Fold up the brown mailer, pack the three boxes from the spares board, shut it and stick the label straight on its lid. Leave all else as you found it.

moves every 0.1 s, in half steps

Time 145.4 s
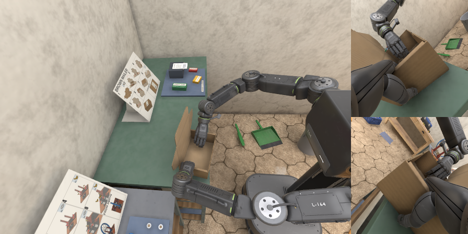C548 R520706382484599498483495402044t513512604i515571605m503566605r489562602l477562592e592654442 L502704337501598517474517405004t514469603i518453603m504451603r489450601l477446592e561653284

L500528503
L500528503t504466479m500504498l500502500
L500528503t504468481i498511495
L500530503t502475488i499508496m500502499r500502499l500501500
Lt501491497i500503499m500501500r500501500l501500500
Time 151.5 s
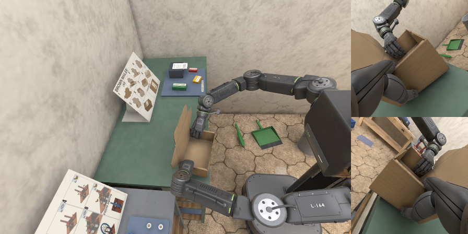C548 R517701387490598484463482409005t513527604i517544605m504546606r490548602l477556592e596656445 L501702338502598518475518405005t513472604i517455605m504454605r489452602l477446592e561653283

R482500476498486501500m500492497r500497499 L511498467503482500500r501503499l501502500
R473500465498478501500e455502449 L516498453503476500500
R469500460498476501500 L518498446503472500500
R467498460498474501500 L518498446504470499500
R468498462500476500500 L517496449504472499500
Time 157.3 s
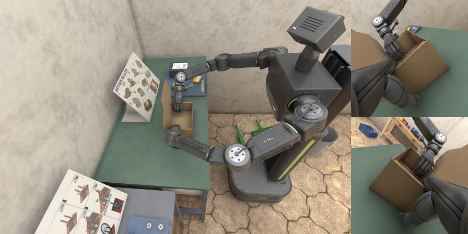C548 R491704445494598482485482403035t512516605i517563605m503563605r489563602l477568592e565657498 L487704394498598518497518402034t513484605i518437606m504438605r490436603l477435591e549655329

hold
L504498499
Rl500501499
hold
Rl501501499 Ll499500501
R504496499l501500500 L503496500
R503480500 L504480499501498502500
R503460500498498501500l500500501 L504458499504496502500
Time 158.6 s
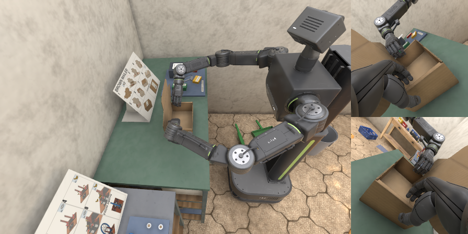C548 R491688446494598482486481403036t512515605i517564605m503564605r489564602l477566592e565651501 L487688393497598519500519402035t512484605i518436606m504437606r490436603l477434591e549649324

R512438542505500506500t500498500i500502500m500502500r500502500 L504438483508472501500
R519466563509502508500t500496500i500504500m500504500r500504500l500504500 L504462473511460501500
R521478571511502509500t500498500i500502500m500502500r500502500l500502500 L507476471514452501500
R520484577511502509500t500495500i500505500m500505500r500505500l500504500 L506480469516450500500
R520486577510502512500t500498500i500502500m500501500r500501500l500501500 L506482469516450500500t500502500i500499500m500498500r500498500l500499500
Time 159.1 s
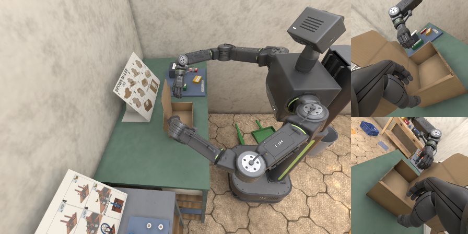C548 R493680455489598486486485402044t512511605i517567605m503568605r489568602l477570592e569646509 L487680390492597523520524405036t512485605i518436606m504437606r490436603l476434591e555645313

R520486577510500512500t500495500i500505500m500505500r500505500l500505499 L506482469516450500500
R520488577510502512500t501498500i500501500m500501500r500502500l500501500 L506482469516450500500e539480449
R520486577510502512500t501494500i500506500m500506500r500506500l501504499 L507482471516450500500i500499500
R520486577511502509500t500498500i500502500m500502500r500502500l500502500 L507482471516450500500
R520486577511502509500t500494500i500506500m500506500r500506500l500504499 L507482471516450500500
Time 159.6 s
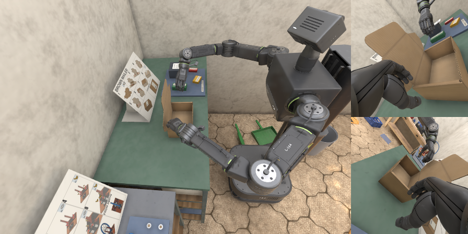C548 R497678471480598493486490401056t513505605i518574605m503574605r489574602l477575591e577644517 L488676384482594528552533421039t512486605i518435606m504435606r490435603l477433591e562642303

R519486578511500509500t500498500i500502500m500502500r500502500l500502500 L507482471516450500500
R519486578512500511500t500494500i500506500m500506500r500506500l500505498e536486530 L507482471516450500500
R519486578510500512500t500497500i500502500m500502500r500502500l500503499e536482530 L507482471516450500500t500502500i500499500m500498500r500498500l500498500
R517490580510502512500t500493500i500507500m500507500r500507500l500506497e537484529 L507480471516450500500t500503500i500497500m500497500r500497500l500497500
R511496582510504512500e533490524 L505480472514448501500
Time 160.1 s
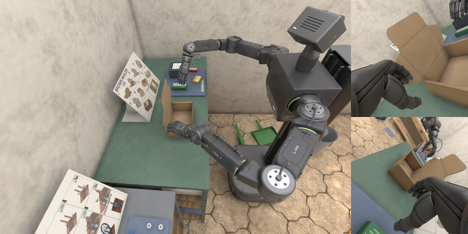C548 R500675485474597500486496401066t513500605i518579606m503579605r489579603l477580590e584641523 L488674379474592530572539443040t512487605i518435606m504434606r490434603l477432591e568640297

R490516584509506508500e509506505 L505480472514448501500l500498500
R464538582508508506500e484512487 L504482471514448501500
R462540560 L503482469514448501500
R473530536 L501484470516448500500
R489514515 L504482471515448503500
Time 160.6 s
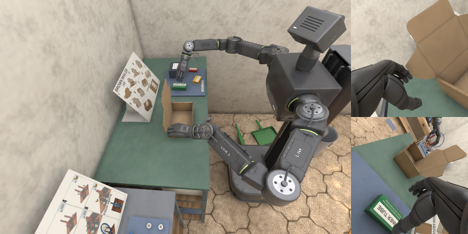C548 R496680500470595505482500402076t513495605i518584605m503583605r489584603l477581589e584643523 L488670372464589527588543477045t512489605i518432606m504432606r490432603l477430591e571643295

L505480472515450503500
L505484478511462501500
hold
hold
L502498499500496500500
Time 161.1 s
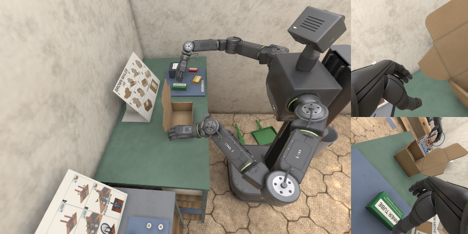C548 R495681501470595506482500402076t513495605i518584605m503583605r489584603l477581589e584643523 L488668369457587524590544501045t512489605i518432606m504432606r490432603l477430591e571645295

hold
hold
hold
R491536502
R481572503498500501500
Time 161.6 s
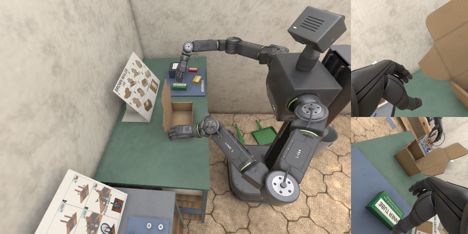C548 R495683501469595506482500402076t513495605i518584605m503583605r489584603l477581589e583643523 L488668369457587524590544501045t512489605i518432606m504432606r490432603l477430591e571645296

R480594501
R484594500
R492584499
R497572500
R500550500
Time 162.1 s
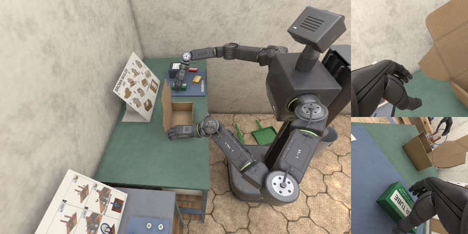C548 R492700501469595505482499402076t513495605i518584605m503583605r489584603l477581589e580650518 L488668369457587524590544501045t512489605i518432606m504432606r490432603l477430591e571645296

hold
hold
hold
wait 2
Rt500504500i500495500m500495500r500496500l499495502
hold
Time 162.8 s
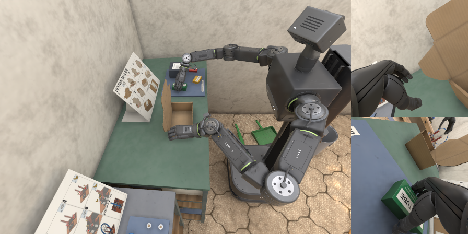C548 R492702501469595505482500402074t513496605i518583606m503583605r489584603l477580590e580652518 L488668369457587524590544501045t512489605i518432606m504432606r490432603l477430591e571645296

Rt500504500l500494502
Rt500504500i500496500m500495500r500496500l500495500
Rt500504500i500496500m500495500r500496500l500497500
Ri500496500m500495500r500496500l499499499
Rt500503500i500496500m500495500r500496500l499502499
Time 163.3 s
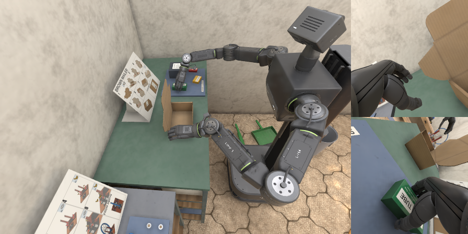C548 R491702501469595505482500402060t513502605i518575606m503575605r489577602l478568593e580652518 L488668369457587524590544501045t512489605i518432606m504432606r490432603l477430591e571645296

Rt500503500i500496500m500495500r500496500l499502498
Rt500504500i500496500m500495500r500496500l499503498
Ri500496500m500495500r500496500l500505498
Rt500504500i500496500m500498500r500495500l500506499
Rt500504500i500495500m501500500r500495500
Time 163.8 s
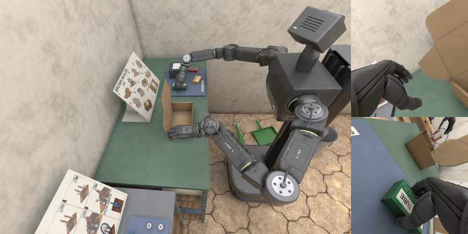C548 R491702501469595505482500402051t513506605i517570606m503569606r489571602l477573592e580652518 L488668369457587524590544501045t512489605i518432606m504432606r490432603l477430591e571645296

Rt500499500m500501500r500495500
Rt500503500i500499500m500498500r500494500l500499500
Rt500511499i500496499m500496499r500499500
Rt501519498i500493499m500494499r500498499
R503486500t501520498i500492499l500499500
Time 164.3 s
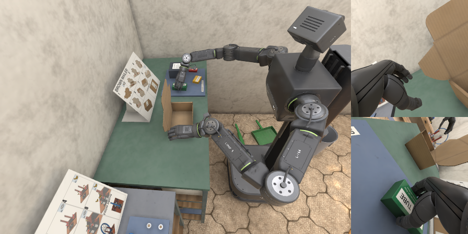C548 R491702501469595505482500402048t513508605i518568605m503568605r489568602l477574592e580652518 L488668369457587524590544501045t512489605i518432606m504432606r490432603l477430591e571645296

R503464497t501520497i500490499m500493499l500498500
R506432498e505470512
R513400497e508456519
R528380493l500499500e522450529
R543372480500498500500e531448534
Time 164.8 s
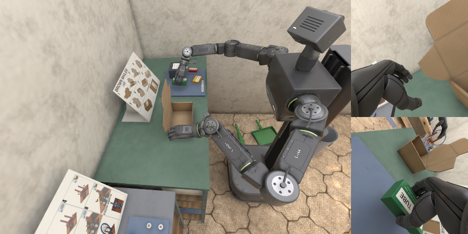C548 R493690501469595505482500402047t514509604i518568605m503568605r489568602l477572592e582647521 L488668369457587524590544501045t512489605i518432606m504432606r490432603l477430591e571645296

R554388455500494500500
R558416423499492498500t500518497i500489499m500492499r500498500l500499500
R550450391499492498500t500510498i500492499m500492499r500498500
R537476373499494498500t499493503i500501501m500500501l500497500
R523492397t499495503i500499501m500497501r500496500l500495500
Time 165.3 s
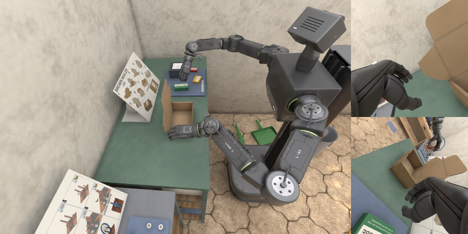C548 R501675487469595505485500401014t514530602i518555604m503557604r489565602l477570592e587641525 L488668369457587524590544501045t512489605i518432606m504432606r490432603l477430591e571645296

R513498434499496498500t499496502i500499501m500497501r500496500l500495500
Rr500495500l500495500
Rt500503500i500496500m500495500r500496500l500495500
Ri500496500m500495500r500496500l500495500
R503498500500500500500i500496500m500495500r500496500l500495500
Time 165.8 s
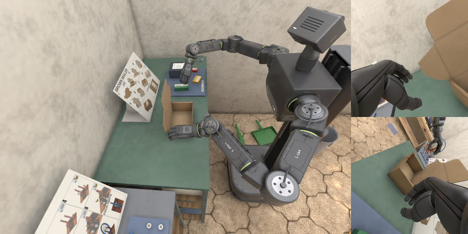C548 R503675479469595504487500401014t513526604i518552605m503553605r489558602l477562592e586642524 L488668369457587524590544501045t512489605i518432606m504432606r490432603l477430591e571645296

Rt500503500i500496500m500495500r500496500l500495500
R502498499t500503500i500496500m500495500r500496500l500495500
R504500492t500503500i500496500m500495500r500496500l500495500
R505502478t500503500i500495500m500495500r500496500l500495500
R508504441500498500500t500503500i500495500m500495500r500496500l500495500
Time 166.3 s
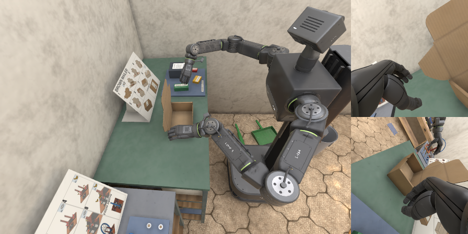C548 R503675477469595504487500401002t513530604i518546605m503544605r489552602l477553592e586642524 L488668369457587524590544501045t512489605i518432606m504432606r490432603l477430591e571645296

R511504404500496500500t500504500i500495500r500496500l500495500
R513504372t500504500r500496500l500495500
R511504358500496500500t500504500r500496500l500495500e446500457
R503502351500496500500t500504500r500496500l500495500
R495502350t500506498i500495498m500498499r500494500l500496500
